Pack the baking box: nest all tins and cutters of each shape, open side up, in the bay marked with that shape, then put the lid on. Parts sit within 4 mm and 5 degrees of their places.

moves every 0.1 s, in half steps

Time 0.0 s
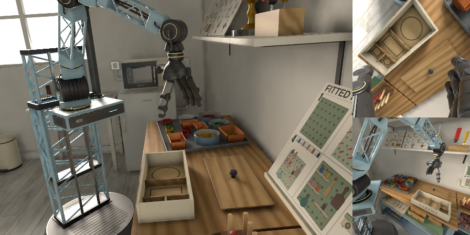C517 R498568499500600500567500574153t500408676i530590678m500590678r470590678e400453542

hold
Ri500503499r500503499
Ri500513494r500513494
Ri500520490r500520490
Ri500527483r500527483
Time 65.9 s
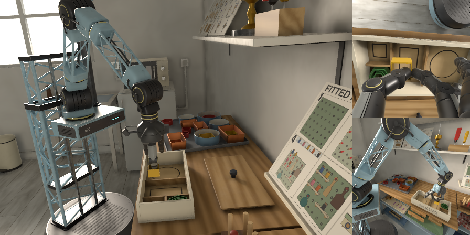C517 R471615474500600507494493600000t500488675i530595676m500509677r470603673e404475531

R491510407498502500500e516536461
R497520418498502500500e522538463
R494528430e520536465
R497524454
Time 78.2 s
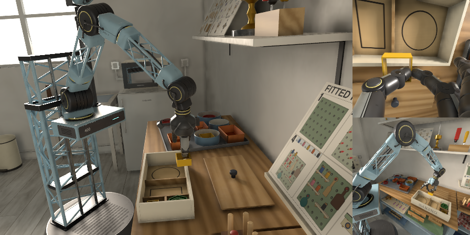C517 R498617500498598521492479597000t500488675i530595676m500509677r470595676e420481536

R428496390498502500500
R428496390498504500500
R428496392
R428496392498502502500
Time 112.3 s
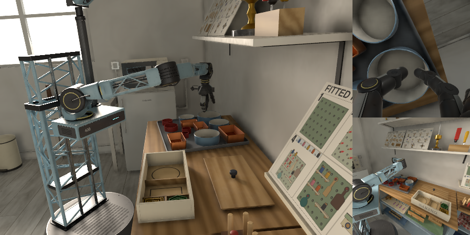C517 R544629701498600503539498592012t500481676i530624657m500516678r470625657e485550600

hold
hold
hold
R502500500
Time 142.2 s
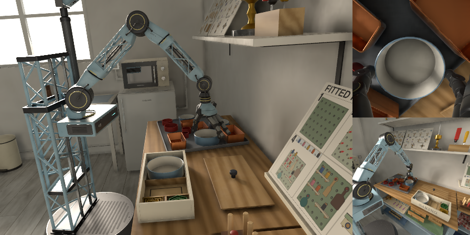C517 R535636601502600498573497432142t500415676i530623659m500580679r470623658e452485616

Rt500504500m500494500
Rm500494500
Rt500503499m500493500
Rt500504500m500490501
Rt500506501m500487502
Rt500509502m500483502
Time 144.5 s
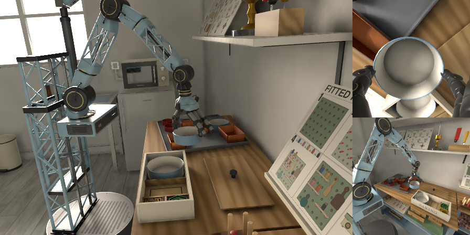C517 R505615556503600498574497433138t500414675i530623659m500575679r470623658e428466595

R422482387
R422482387
R422484389
R426494393
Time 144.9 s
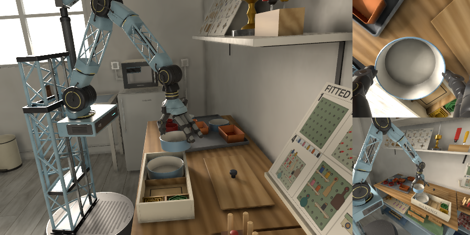C517 R490611532503600498574497433138t500417675i530623659m500577678r470623658e421463585

R434506402
R447522421
R461530442
R480522469
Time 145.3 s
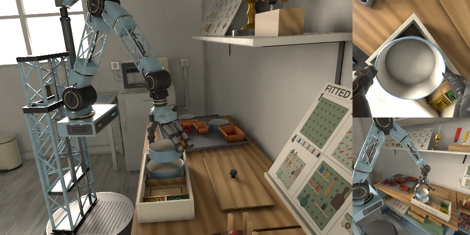C517 R480614517502600499574497433138t500417675i530623659m500577678r470623658e420465577

R493510490
hold
R500498502
R500502500
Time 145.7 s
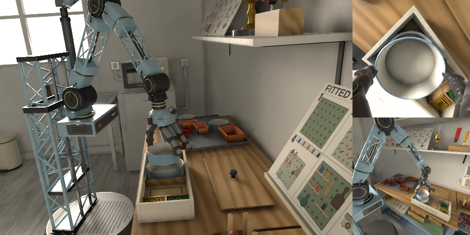C517 R478616514502600498574497433138t500417675i530623659m500577678r470623658e421465576

R502522502502502502500
R506544504
R506558502502500502500e541530482
R502558502
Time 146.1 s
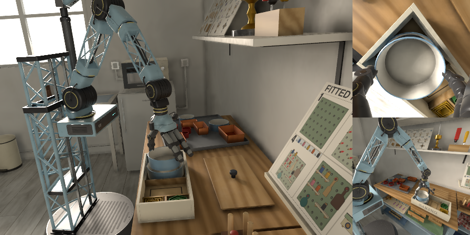C517 R479624515501600499574499432138t500417675i530623659m500577678r470623658e426469573

R498546500
R500530500
R498512500
R500502500
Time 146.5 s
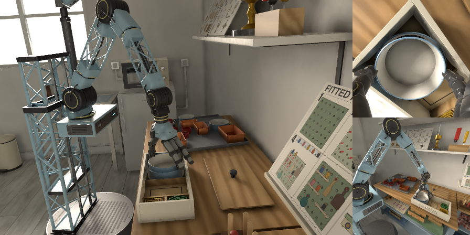C517 R479631515501600499574499432138t500417675i530623659m500578678r470623658e430472571

hold
hold
R500500500t500501500i500502498m500485502
Rt500500501i500501499m500495501
Rt500501500i500501500m500501500
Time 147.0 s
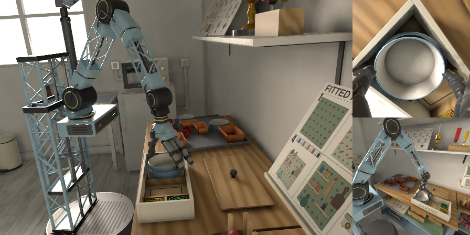C517 R479631514501600499574499432139t500414675i530623659m500577678r470623658e430472571

Rt500502501i500501499
Rt500501501m500502500
Ri500501500m500502500
Rt500497500i500501499m500505500r500501499
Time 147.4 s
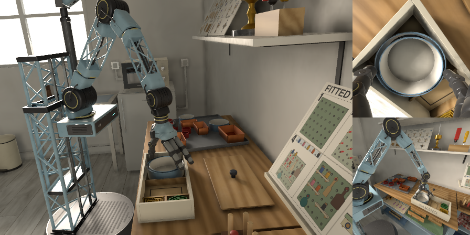C517 R479631514501600499574499432142t500415676i530624658m500580678r470623658e430472571

Rt500494500m500508500
Rt500496500
Ri500503497r500501499
Ri500504496
hold
R498498500i500505496
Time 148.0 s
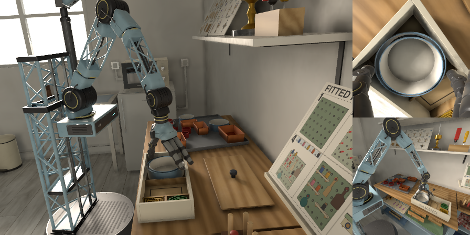C517 R479631514501600499574499432153t500410676i530621660m500588678r470624657e430472571

R498490500i500503497
R500478500i500503497
R500464502i500501499
R500460500
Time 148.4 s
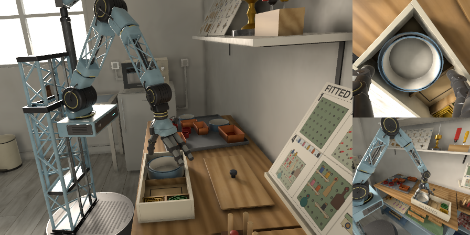C517 R478626515501600499574499432153t500410676i530625657m500588678r470624657e428470572

R500472500
hold
hold
hold
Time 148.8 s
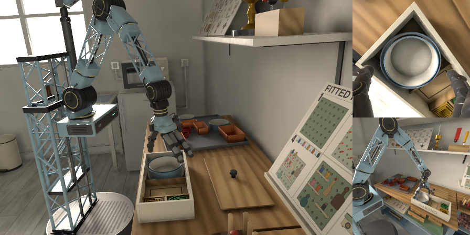C517 R478623514501600499574499432153t500410676i530625657m500588678r470624657e426469574

R515500525500502500500t500503500m500498500
R531502552t500506500m500495500
R551502581m500495500
R561502596500502500500t500501501i500499501m500497501
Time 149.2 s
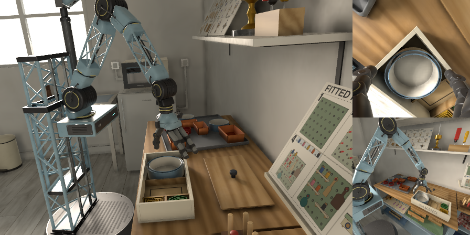C517 R486624526501600499573499432144t500416676i530625657m500583678r470624657e427469578

R566502606t500504502i500496504m500493502r500496504
R568504610500502500500t500501500i500499500m500499500r500501500
R568504610t500502500i500499500m500497500r500499501
R570504610500502500500t500504501i500497503m500493501r500497502
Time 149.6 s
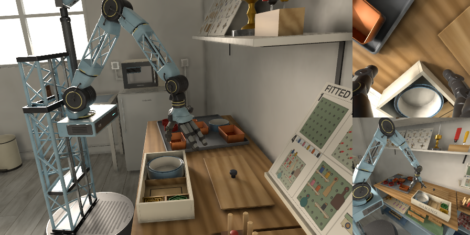C517 R499625549501600499572499430139t500417677i530622658m500579679r470622659e432469590

R568502610t500499500i500502498m500501500r500501499
R568502608t500499499i500502498m500504499r500503497
R568502608500502500500i500502498r500503497
R568502608i500505496r500505496
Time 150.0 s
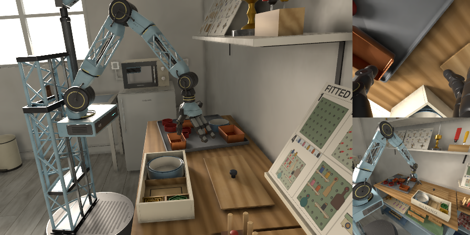C517 R513625571500600498571499429141t500417676i530621661m500581679r470619662e437472601

R568502610500502498500r500503497
R568502608i500503497e527522560
R568504608r500505496
R568504608500502500500r500503497
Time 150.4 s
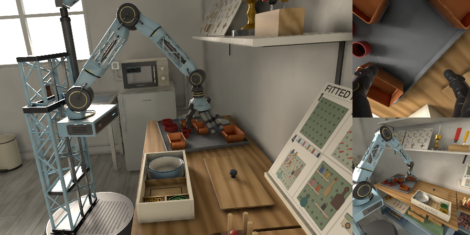C517 R526626594501600498570498429141t500417676i530625657m500581678r470620662e442476614

R568504608
R568502608500502498500r500505496
R568502608
R568502608500502498500
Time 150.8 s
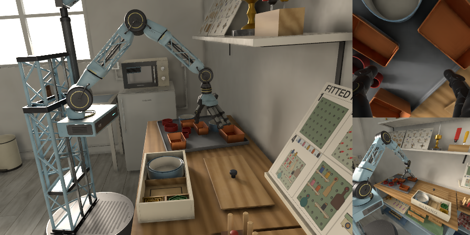C517 R540626616501600498569498427141t500417676i530625657m500581678r470621660e448483625

R568504608r500505496e532540538
R568504608e532542530
R568502606500502498500r500502498e535544518
R564502604e535546520
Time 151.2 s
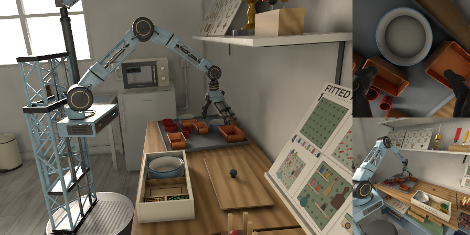C517 R553627639501600497568497426141t500417676i530625657m500581678r470625657e455492632

R553502585e531542516
R538502562e523534513
R522500531502502498500
R507500512
